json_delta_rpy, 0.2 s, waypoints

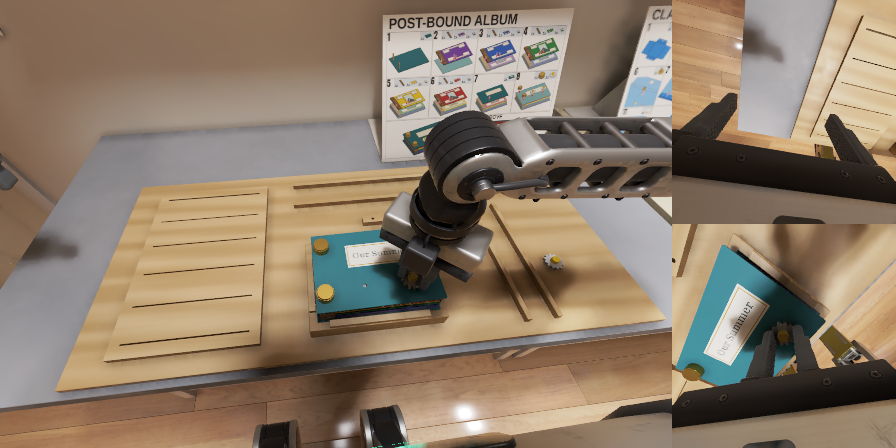R 297 -145 97, 0 -1 -100, -66 -75 0, 22. L 434 435 215, 0 0 -100, -1 -100 0, 110. Base. Head -7 52. Camera 115 -9 464, 61 -8 -79, -12 -99 0

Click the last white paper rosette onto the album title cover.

{"right": {"position": {"x": 0.0, "y": 0.0, "z": 13.0}}, "base": {"forward": 0.1, "left": 0.0, "turn_left": 0.0}}
